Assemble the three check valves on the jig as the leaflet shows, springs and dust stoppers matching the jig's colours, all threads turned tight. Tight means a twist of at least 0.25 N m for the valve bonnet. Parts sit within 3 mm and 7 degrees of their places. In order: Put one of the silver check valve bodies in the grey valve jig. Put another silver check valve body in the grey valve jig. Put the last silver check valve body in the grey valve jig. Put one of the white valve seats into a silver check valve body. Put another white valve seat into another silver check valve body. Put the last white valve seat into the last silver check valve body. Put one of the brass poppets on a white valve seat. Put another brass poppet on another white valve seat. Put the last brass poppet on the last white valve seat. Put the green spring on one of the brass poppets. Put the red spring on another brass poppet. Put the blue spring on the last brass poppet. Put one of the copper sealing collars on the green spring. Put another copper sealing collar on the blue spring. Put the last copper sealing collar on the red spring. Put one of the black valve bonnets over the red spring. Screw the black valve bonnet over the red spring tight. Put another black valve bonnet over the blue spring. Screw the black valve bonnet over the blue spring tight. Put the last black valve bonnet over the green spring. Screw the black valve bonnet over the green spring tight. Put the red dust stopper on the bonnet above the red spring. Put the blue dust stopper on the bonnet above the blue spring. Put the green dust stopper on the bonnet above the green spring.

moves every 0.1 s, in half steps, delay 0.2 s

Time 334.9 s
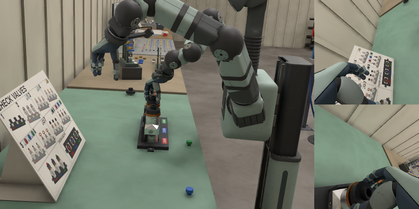C517 R502599602500600500438501579047t511509604i518567605m504570605r489564602e555519624 L468554513500600500576500435066t513500605i520421606m505422606r492466555e549526499

R502500501m500502500r500502500
Rt500496500i500505500m500505500r500505500
Ri500505500m500503500r500508500
Rt501497500r500508500
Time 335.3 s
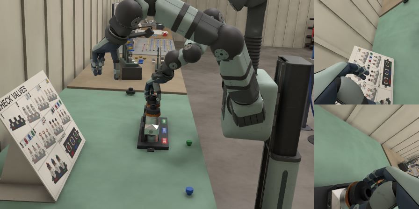C517 R502599602501600500439500579050t512507604i518569605m504571605r489565602e556519624 L468554513500600500576500435066t513500605i520421606m505422606r492466555e549526498

Rt501499500
Rt501500500
hold
hold
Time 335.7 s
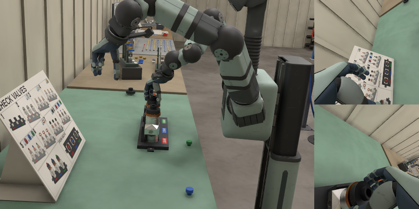C517 R502599602501600500439500579058t512504604i518574605m503574605r489574602e556519623 L468554513500600500576500435066t513500605i520421606m505422606r492466555e549526498

R501498503500456500500
R502496501500412500500
R505494502498396499500
R505496502498396499500
R504498502500398500500e492514626
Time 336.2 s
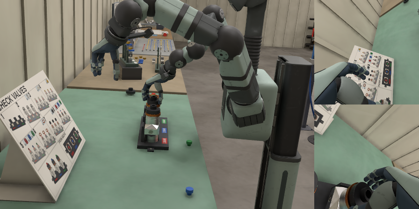C517 R502599601501600500411500546058t512504604i518574605m503574605r489574602e558516633 L468554513500600500576500435066t513500605i520421606m505422606r492466555e549526498

R504500500500396500500
R504500500501396498500
R505500502501396498500
R505500504500396500500
